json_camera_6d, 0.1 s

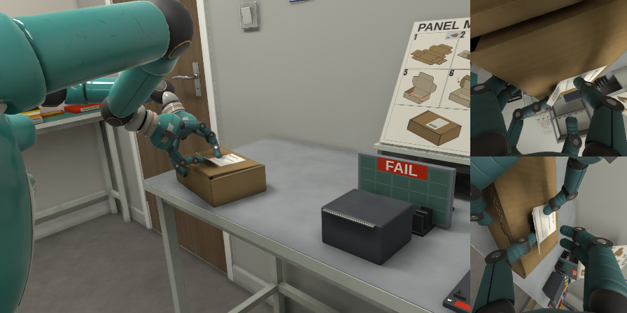R -78 -19 974, 78 36 52, 43 -90 -2, 36, tips 0 -28 146, 12 26 146, -12 26 146. L -91 13 1026, 49 84 -24, 87 -46 18, 86, tips 0 49 146, 12 -55 147, -12 -53 146. Base. Camera 1192, -9 -95 -31
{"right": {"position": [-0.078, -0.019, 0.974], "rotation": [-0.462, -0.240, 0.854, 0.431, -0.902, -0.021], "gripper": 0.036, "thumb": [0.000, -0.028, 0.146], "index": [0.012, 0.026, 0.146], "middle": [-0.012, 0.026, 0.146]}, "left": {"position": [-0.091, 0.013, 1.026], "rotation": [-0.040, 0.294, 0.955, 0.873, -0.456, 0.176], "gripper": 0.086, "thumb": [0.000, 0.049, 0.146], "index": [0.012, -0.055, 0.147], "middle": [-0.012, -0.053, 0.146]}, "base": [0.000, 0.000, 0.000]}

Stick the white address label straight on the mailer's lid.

{"right": {"position": [-0.078, -0.017, 0.974], "rotation": [-0.462, -0.240, 0.854, 0.433, -0.901, -0.019], "gripper": 0.036, "thumb": [0.000, -0.028, 0.146], "index": [0.012, 0.025, 0.146], "middle": [-0.012, 0.026, 0.146]}, "left": {"position": [-0.092, 0.009, 1.024], "rotation": [-0.059, 0.299, 0.953, 0.882, -0.431, 0.190], "gripper": 0.089, "thumb": [0.000, 0.056, 0.146], "index": [0.012, -0.054, 0.147], "middle": [-0.012, -0.059, 0.146]}, "base": [0.000, 0.000, 0.000]}
